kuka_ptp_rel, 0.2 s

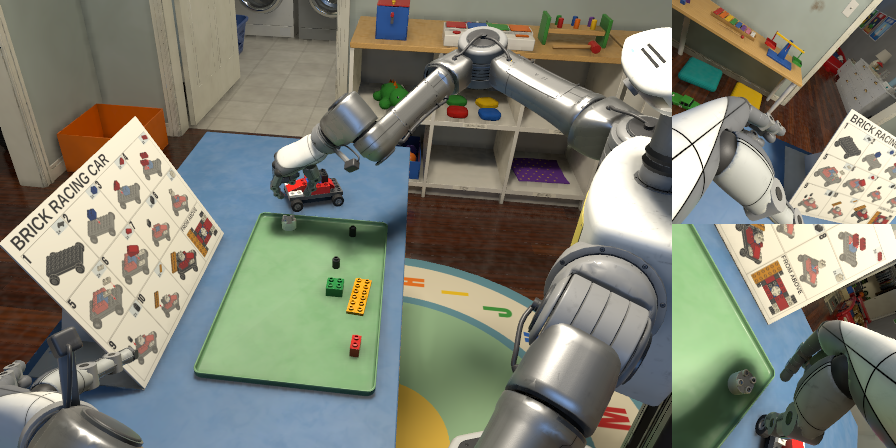R joints 93 47 -92 110 51 -60 51, 700 -52 842, 23 -28 -93, 76 65 -1, 25, tips 14 22 134, 17 79 135, 6 47 80, -11 43 71. L joints 9 61 45 85 -94 84 -126, 537 579 995, 47 -79 -40, -77 -59 26, 104, tips 9 10 133, 25 -112 135, 6 -113 135, -11 -113 131. Torso joints 521. Camera 87 778 1459, 43 -71 -56, -85 -53 2

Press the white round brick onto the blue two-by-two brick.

R: PTP_REL {A1 -0.72, A2 -2.39, A3 -0.49, A4 -1.10, A5 -1.80, A6 -0.89, A7 2.15}
R: GRIP(25.5)
L: PTP_REL {A1 -0.01, A2 0.00, A3 -0.01, A4 0.13, A5 -0.03, A6 -0.01, A7 0.10}
